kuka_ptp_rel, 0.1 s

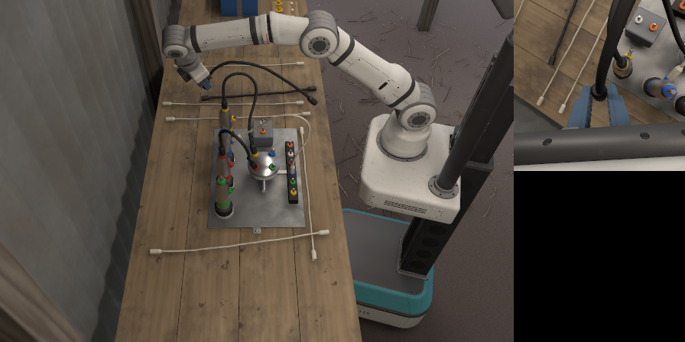R joints -16 46 53 -20 95 147, 690 98 1122, -14 -40 -91, -78 61 -15, 18. Torso joints 531. Base. Camera 228 1122 2057, 18 -61 -77, -96 -28 0

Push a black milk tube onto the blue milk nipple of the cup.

PTP_REL {A1 -1.77, A2 0.83, A3 -0.07, A4 -0.16, A5 3.01, A6 -0.03}
GRIP(0.0)
